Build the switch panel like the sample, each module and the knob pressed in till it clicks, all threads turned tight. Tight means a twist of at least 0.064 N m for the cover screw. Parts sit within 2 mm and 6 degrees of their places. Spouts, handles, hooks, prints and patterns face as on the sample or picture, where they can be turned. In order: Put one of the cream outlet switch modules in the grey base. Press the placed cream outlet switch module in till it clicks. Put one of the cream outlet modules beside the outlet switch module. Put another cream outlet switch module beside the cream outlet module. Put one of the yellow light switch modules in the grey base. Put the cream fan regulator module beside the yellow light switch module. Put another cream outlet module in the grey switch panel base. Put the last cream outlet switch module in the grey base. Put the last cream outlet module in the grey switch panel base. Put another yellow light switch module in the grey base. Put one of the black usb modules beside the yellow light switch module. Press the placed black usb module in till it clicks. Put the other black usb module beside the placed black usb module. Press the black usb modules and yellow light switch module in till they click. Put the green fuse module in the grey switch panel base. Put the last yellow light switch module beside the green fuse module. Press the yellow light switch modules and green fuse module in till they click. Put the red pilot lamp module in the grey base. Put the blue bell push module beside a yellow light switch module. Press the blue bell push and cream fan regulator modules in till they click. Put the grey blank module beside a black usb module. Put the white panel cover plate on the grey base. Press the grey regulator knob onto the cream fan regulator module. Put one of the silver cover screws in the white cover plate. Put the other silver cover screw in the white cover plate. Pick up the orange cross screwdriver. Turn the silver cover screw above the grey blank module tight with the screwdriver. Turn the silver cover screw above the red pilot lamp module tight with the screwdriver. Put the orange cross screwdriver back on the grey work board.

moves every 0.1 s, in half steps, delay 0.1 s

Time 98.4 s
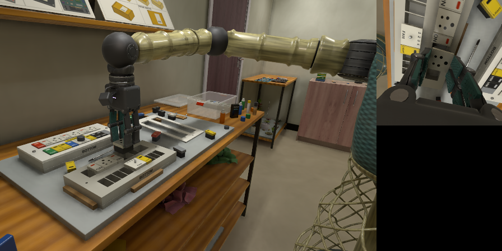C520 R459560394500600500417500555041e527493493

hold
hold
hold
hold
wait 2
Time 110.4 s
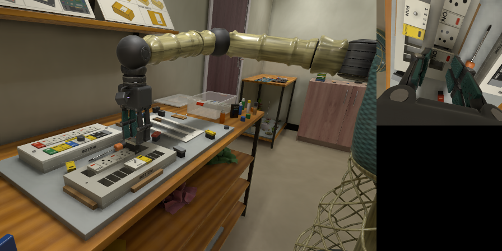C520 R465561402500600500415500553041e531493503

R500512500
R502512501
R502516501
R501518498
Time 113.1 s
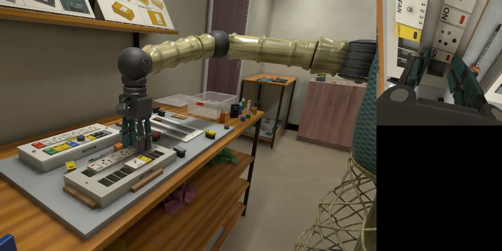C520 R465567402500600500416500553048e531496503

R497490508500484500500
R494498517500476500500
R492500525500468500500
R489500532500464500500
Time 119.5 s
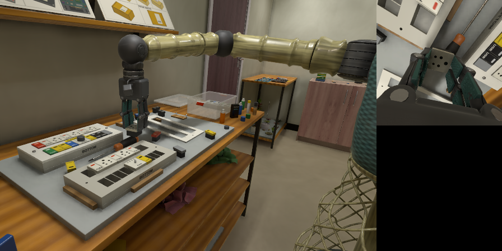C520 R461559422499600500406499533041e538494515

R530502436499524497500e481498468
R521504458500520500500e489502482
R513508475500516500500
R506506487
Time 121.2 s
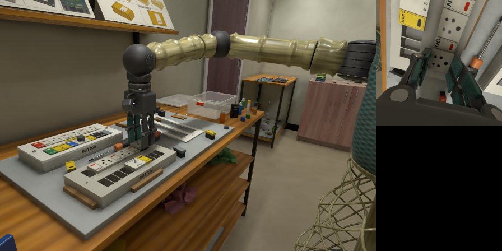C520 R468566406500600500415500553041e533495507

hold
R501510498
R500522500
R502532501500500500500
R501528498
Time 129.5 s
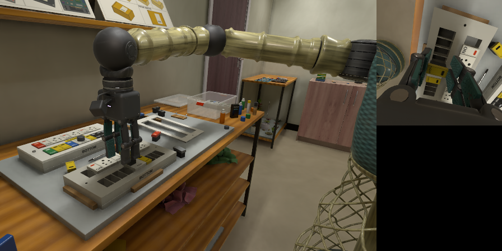C520 R463558368501600500417500555041e522492476

R484514480
R490508492499498502500
hold
hold
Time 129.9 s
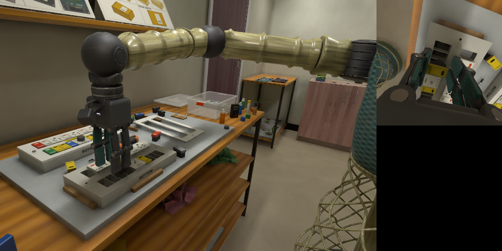C520 R460561364500600500415500553041e520494469

hold
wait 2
R503504499
R503508499
R500512500
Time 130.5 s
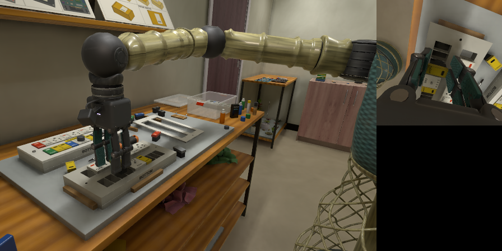C520 R460561364500600500415500553041e520494469

R500512500
R502516501
R502518501
R500512500
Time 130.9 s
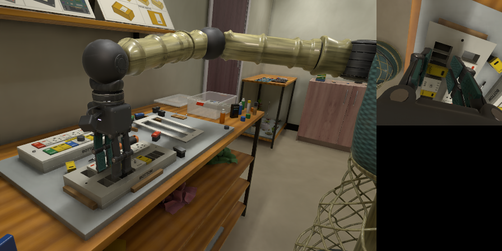C520 R460565364500600500415500553041e520495469

R500506500
hold
hold
R500514500
R500526500
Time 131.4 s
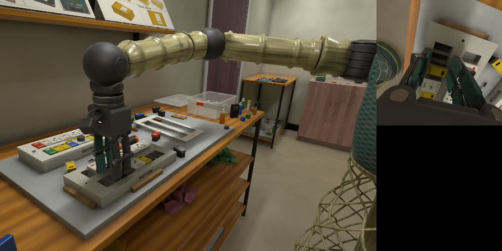C520 R460565364500600500415500553041e520496469

R500534500
R502532501
R502528501
hold
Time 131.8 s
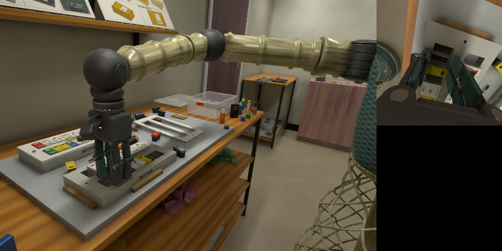C520 R460568364500600500415500553041e520497468

hold
R500514500
R500502500500500500510
R500500500500500500507
R501496498
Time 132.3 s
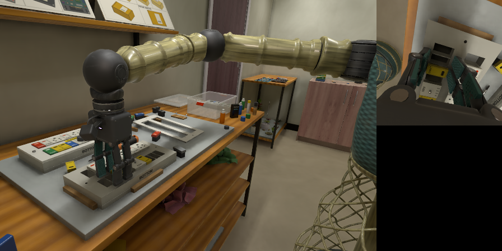C520 R460569364500600501415500553052e520497468

hold
R501496498
R500488500
R501478503500500500505
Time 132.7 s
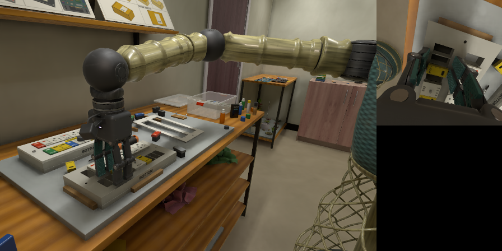C520 R460568364500600500415500553048e520497468

R502472511500502500500
R503476522500504500500e505494523
R503486546500504500500e510502546
R506496570500504500500
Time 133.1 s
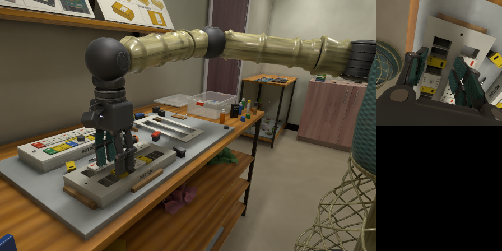C520 R461563368500600500416500555053e520495471

R508498589500506500500
R511500603500506500500
R511500609500506500500
R511500611501506498500
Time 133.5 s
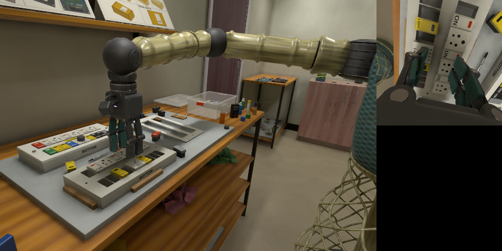C520 R462563388499600500419500558053e525494488

R511500611501506498500e541506590
R511498609501506498500
R511498609501506498500
R509498609500506500500
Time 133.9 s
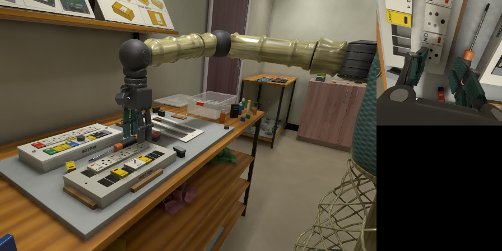C520 R465563413500600500421500562053e534495508

R509500609500506500500
R511500609501506498500e551508572
R511500609503506499500e553512569
R512500608503504499500
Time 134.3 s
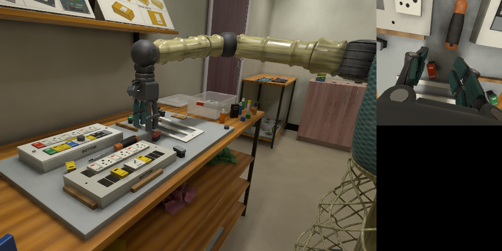C520 R467562437500600499424500565053e545495525

R510498607500506500500
R509498609500506500500
R511500611500506500500
R511500609502506501500
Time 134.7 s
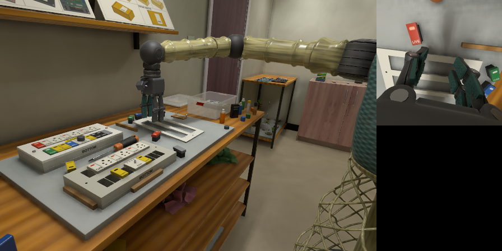C520 R469563461500600499427500568053e558496539

R511498609503506499500e554514546
R511498609501506498500e557514545
R512500608500506500500
R510498607502506501500
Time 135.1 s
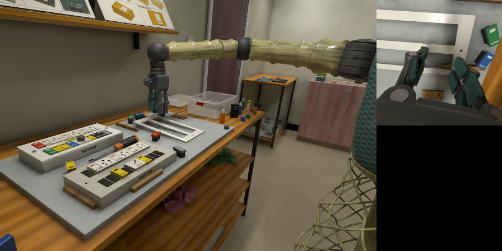C520 R471563486500600499430501572053e571498550

R511498605502506501500
R512500601500506500500
R511508586500506500500
R506516568
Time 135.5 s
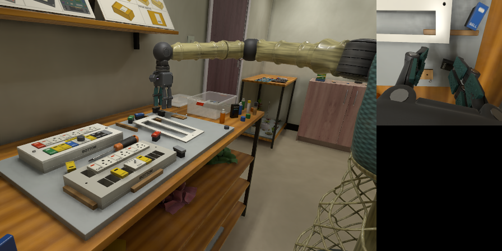C520 R473563509500600499434501575053e582499558

R504516544503504499500
R504510525
R503502510502502501500
R503498499
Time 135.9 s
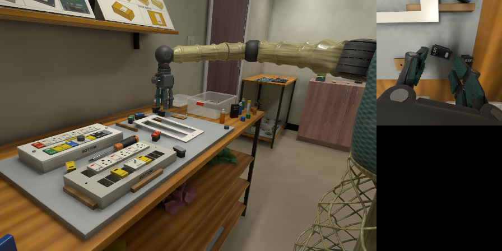C520 R474567519500600500436501577053e587500560

hold
hold
hold
hold
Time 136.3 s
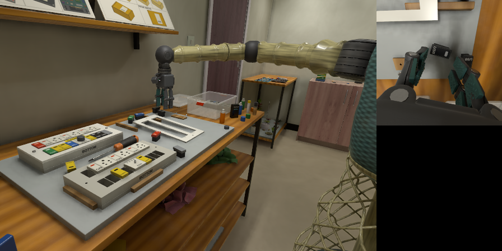C520 R474566519500600500436500577053e587500560

R502498494
R503498492
hold
hold
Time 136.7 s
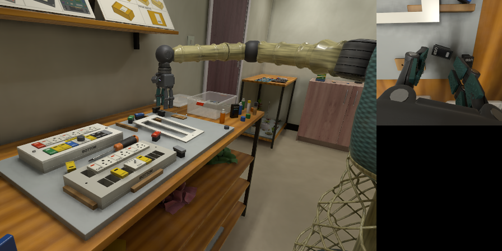C520 R474566517500600500436500577053e587500560

R500502500
hold
R499504502
R499510502
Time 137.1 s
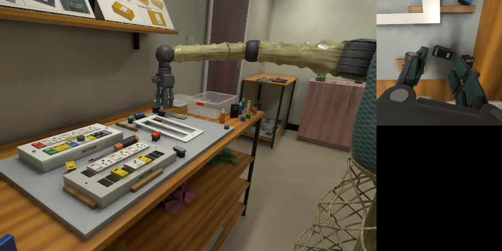C520 R474566517500600500436500577053e586500560

R499518502
R501522503
R501522503
R499516502
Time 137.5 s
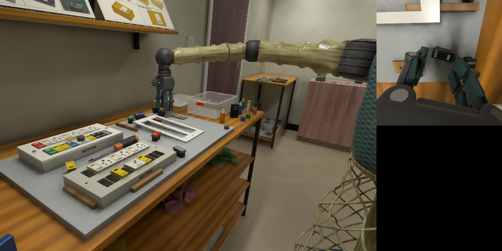C520 R474570517500600500436500577053e586500560

R501508498
R501502496
hold
hold
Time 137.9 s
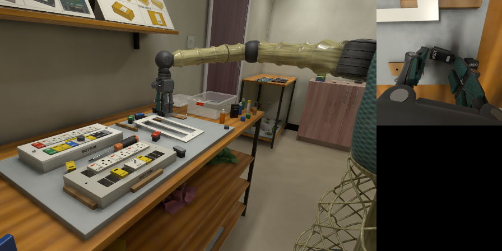C520 R474572518500600500436500577053e586501560

R501496496500500500479
hold
hold
hold
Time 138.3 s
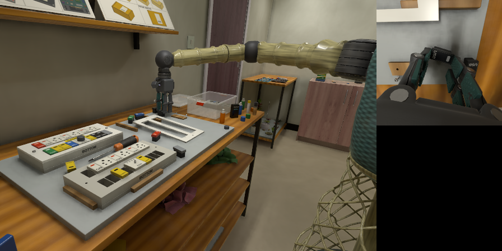C520 R474572518500600500436500577041e586501560

hold
hold
hold
hold
R501502503
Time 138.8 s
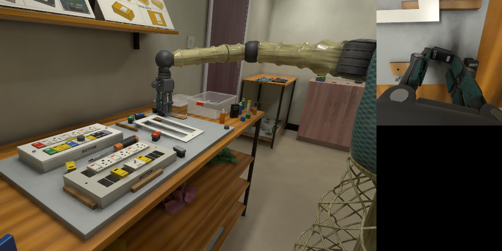C520 R474571517500600500436500577041e586501560

R501502504
hold
hold
hold
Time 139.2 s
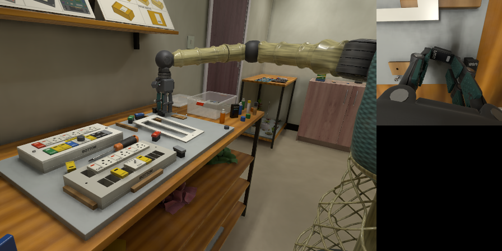C520 R474572518500600500436500577041e586501560

R500490500
R501476498
R502458488500498500500
R502450475
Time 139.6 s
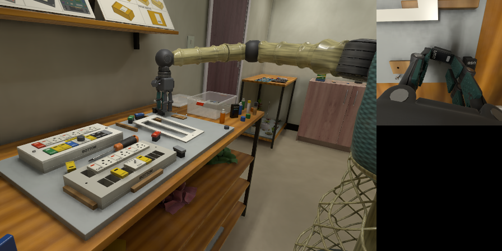C520 R474569518500600500436500577041e586500560

R502454452500496500500e487498494
R503468429500494500500
R504482408500492500500
R504492396500492500500
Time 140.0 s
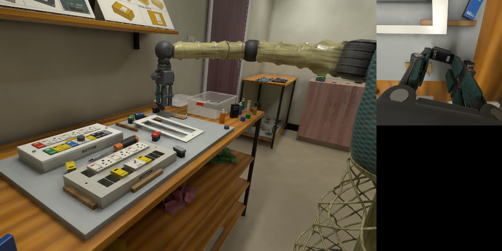C520 R474561509500600500433500575041e584499559

R504498389500494500500
R505498387500494500500
R505498392500494500500e455502470
R505500394500494500500
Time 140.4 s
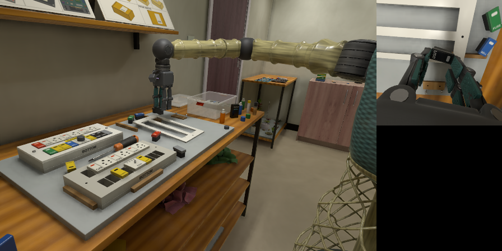C520 R475560486500600500429500571041e575497553

R504504396498492499500
R503502399498492499500
R504502402498494499500
R504500396498494499500
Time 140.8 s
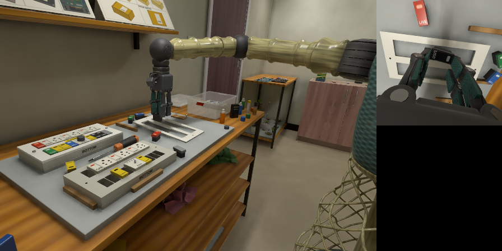C520 R476560460500600500425500567041e561496542

R504496389500492500500
R505496392500492500500e445498443
R505498394499494502500e448500442
R504502396499494502500e447498438
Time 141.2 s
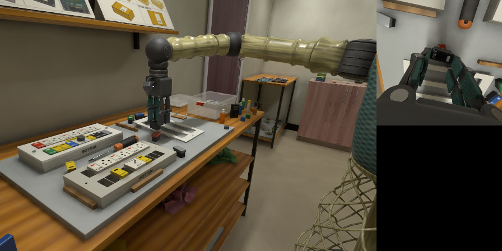C520 R477560439500600500422500563041e552494533

R505498394500494500500e450496436
R505498392498494499500
R505500394498494499500
R504498400499492502500
